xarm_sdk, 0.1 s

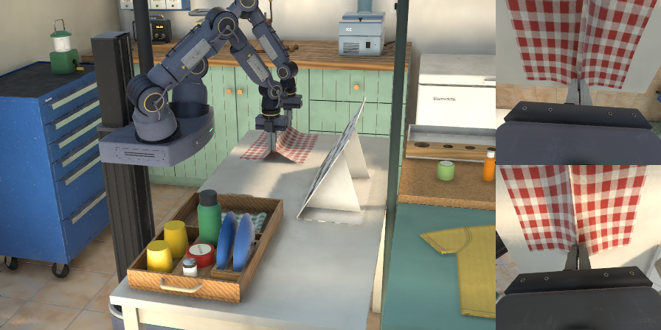R 407 88 50, 0 0 -100, 100 -1 0, 2. L 407 365 50, 0 0 -100, -100 0 0, 3. Base. Camera 929 -1923 844, -27 88 -38, 96 28 -4
right.set_servo_cartesian([407.3, 88.3, 50.1, 179.9, -0.1, 89.2])
right.set_gripper_position(18)
left.set_servo_cartesian([407.1, 364.6, 49.9, -179.9, -0.1, -90.2])
left.set_gripper_position(20)
base.move(0.0, 0.0, 0.0)

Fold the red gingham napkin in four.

right.set_servo_cartesian([398.0, 70.1, 93.4, 180.0, 0.0, 89.3])
right.set_gripper_position(36)
left.set_servo_cartesian([397.6, 345.9, 93.8, -179.9, -0.1, -90.2])
left.set_gripper_position(0)
base.move(-0.1, 0.1, 0.0)
